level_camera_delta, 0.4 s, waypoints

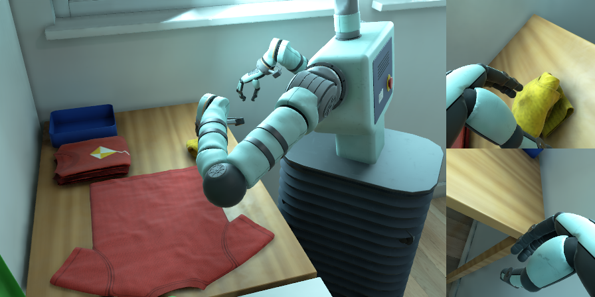R 91 691 1441, 0 100 0, -99 0 14, 19, tips 13 24 105, 18 56 105, 4 55 105. L -52 685 1128, -4 99 11, 34 12 -93, 76, tips 12 5 104, 18 -83 106, 4 -84 105. Base. Camera 1536, 0 53 85, 100 0 0

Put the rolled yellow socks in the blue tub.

R500500500500500500499t500500500i500500500m500500500 L486478535472501490500t500500500i500500500m500500500 B500500500
